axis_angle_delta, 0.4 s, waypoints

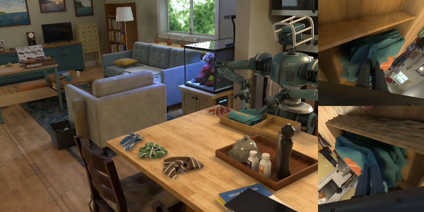R 442 -73 78, 65 47 -60, -68 0 -74, 5. L 436 54 78, 66 -44 -61, 68 1 73, 7. Base. Camera 2116 1200 843, -57 -75 -33, -79 61 -5

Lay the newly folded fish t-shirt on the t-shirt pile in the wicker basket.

right position: -0.2 -0.1 -0.4; rotation: 0.01 -1.00 -0.05 1.2; gripper: 0.5
left position: -0.3 0.1 -0.5; rotation: 0.02 -1.00 0.04 1.3; gripper: 0.5
